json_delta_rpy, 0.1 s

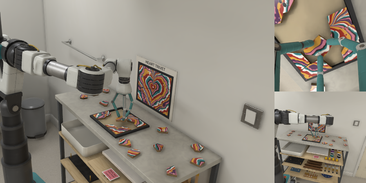R 436 -433 52, 0 0 -100, 39 -92 0, 37, tips 0 -23 199, 22 10 200, -23 14 200. Base. Camera -549 -1445 792, 68 63 -38, 70 -72 6

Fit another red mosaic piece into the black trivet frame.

{"arm": {"position": {"x": 1.0, "y": -12.7, "z": -1.1}, "rotation": {"roll": 0.0, "pitch": -0.1, "yaw": -5.3}, "grip": 0.13}}
